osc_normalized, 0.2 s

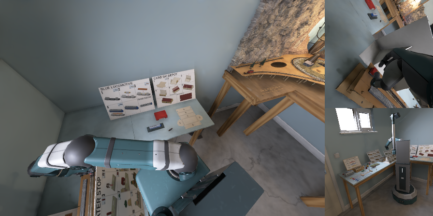R 321 434 105, -22 6 -97, -24 -97 -1, 11, tips 18 29 106, 18 66 108, 7 43 67. Base. Camera 4 133 858, 53 -34 -78, -54 -84 0

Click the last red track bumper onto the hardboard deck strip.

[0.111, 0.018, 0.036, 0.091, 0.047, 0.057, 0.77, 0.000, 0.000, 0.000, 0.000, 0.000, 0.000, 0.000, -0.001, 0.020, 0.000, 0.000, 0.000]
